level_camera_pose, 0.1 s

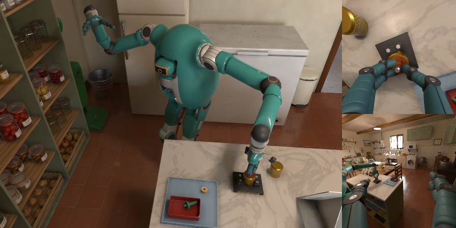R -381 533 1362, 39 7 -92, -92 -1 -39, 126, tips 0 -75 146, 12 74 147, -12 74 147. L 336 953 766, 1 100 1, -53 1 -85, 10, tips 0 14 145, 12 -13 146, -12 -13 146. Base. Camera 1047, -1 63 78, 100 2 0
R405633591539507408408499461126t500500500i500500500m500500500 L584738441501600501447501415010t500500500i500500500m500500500 B500500500

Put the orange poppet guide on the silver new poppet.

R405633590 L584739442501600501448501414008t500501500i500499500m500499500
